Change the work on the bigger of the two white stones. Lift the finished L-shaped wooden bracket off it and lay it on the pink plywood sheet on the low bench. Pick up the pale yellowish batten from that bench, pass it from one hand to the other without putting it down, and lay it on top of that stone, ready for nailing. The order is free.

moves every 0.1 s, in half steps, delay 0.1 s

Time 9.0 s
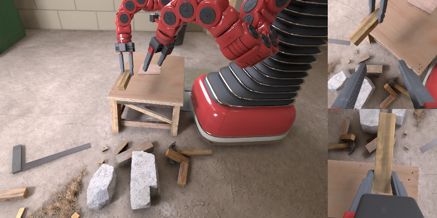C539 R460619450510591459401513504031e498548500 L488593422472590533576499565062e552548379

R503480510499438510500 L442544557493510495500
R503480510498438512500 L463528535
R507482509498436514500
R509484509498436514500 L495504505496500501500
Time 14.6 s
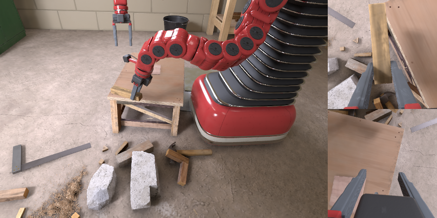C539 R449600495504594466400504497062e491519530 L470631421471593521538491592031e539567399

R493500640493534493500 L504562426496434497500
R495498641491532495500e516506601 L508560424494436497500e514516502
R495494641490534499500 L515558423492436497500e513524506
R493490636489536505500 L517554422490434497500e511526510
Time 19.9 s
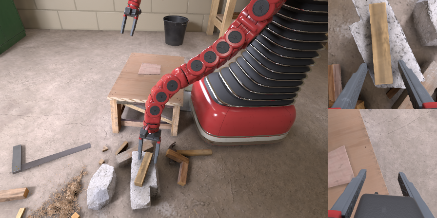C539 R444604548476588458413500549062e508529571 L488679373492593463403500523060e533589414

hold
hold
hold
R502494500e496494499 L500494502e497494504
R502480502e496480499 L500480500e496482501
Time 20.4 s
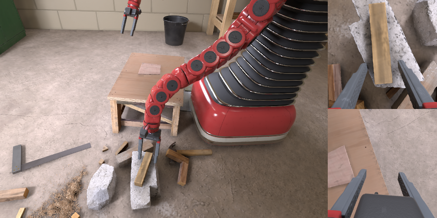C539 R444604548476588458413500549062e508529571 L488679373492593463403500523060e533589414

R502462502e496464499 L500462500e498464502
R502446500e496452499 L500444498e503452496
R500438500e498446500 L500436500e507446495
R500440500e498448500 L502440500e507450493
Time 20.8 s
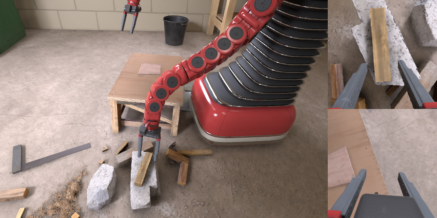C539 R444599548476588458413500549062e508523572 L487674373492593463403500523060e533584414

R500452500e496456499 L504454501e499454504
Re494470499 L504472501e488464513
L502486500
hold
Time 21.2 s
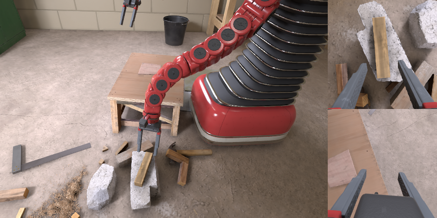C539 R444591548476588458413500549062e508515571 L488666373491593463403500523060e533576414

hold
hold
hold
hold
L512498504504518499500e534506470
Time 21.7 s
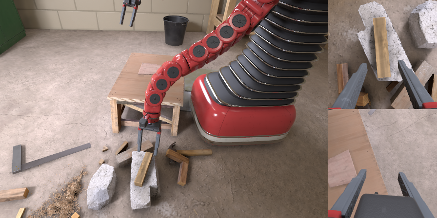C539 R444591548476587458413500549062e508515571 L488666373492593463403500523060e532575415

L521500507509538495500e561510438
L535504511511554493500e584514419
L540508516513560492500
L548512519513562494500
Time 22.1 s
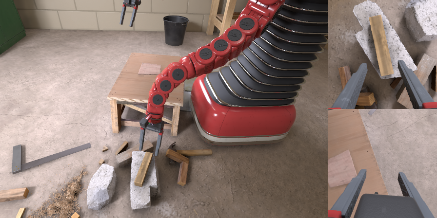C539 R444591548476587458413500549062e508515571 L489666374489593466406501535060e540577407

R502498500 L550514521514562498492
L556518520512562502500
L558520522511564506500
L561524525509564511500
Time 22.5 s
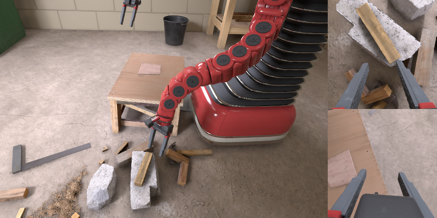C539 R444591548476587458413500549062e508515571 L497668377481596479427500568052e554577396

L569530526508562515500
L575532529505560521500
L576532533503558523500
L578530531498558526500
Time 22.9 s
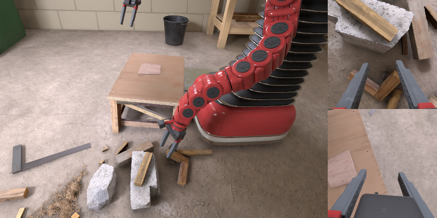C539 R444591548476587458413500549062e508515571 L508673381468594492457493590052e570579388

L577528531494558527500
L575524529492556529500
L573520528490554529500
L571516526488552529500
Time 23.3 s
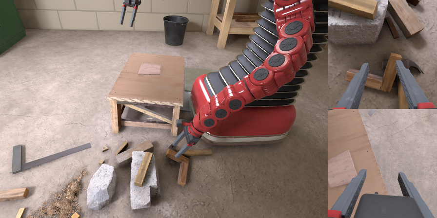C539 R444591548476587458413500549062e508515571 L520678387454589503490492599052e585581382

L565512527486550528500
L550508519489536521500
hold
hold
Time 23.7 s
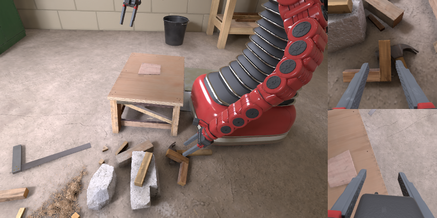C539 R444591548476588458413500549062e508515571 L530681391444582510516499599052e596583379

hold
hold
hold
hold
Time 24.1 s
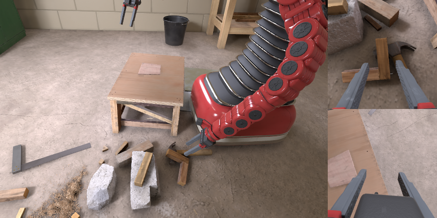C539 R444591548476588458413500549062e508515571 L532681392442581512521501598052e597584379

hold
L502500502
hold
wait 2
L481520503
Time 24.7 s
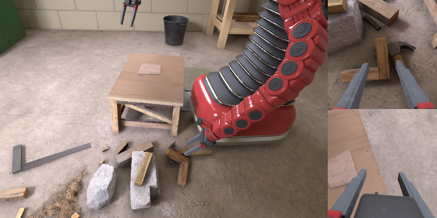C539 R444591548476588458413500549062e508515571 L532681392442581512521501598052e598584379

L465542507500500502500
L454560510
L454562510
R502498502 L460554509
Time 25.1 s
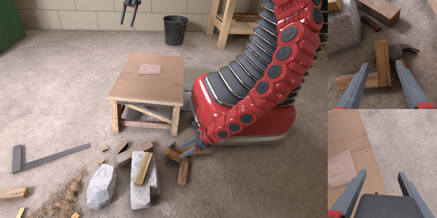C539 R444591548476588458413500549062e508515571 L526688392441580513521500598052e590588380

L466544509
L473536506
L477532505498498500500
L483520506
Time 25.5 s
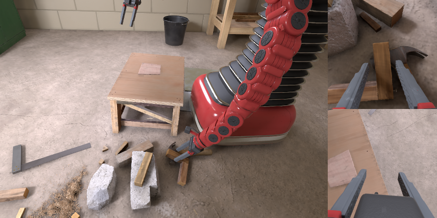C539 R444591548476588458413500549062e508515571 L522695394442580513521500598052e579594385

hold
L496502499
L498500498498500500460
L498500500500500500460
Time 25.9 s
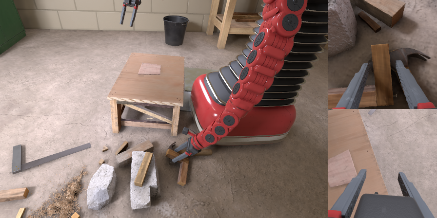C539 R444591548476588458413500549062e508515571 L520698394442580512521500598052e576596389

L500498500500500500460
hold
L500498500500500500462
hold
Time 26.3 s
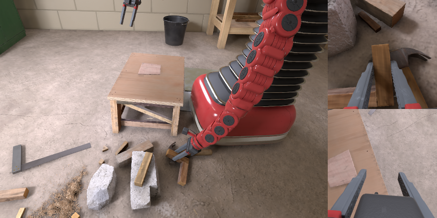C539 R444591548476588458413500549062e508515571 L519698394442580512521500598031e576596389

L500496500
L500484500
L500468500
L498446500
